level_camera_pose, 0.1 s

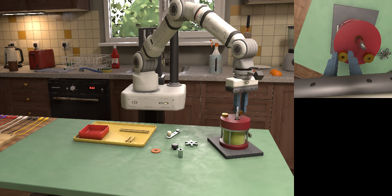R 339 298 988, -1 100 1, -92 0 -38, 20. Base. Camera 438, -1 24 97, 100 2 0
R585574497499600501408500462020 B500500500

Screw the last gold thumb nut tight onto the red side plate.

R585576497499600501407500462000
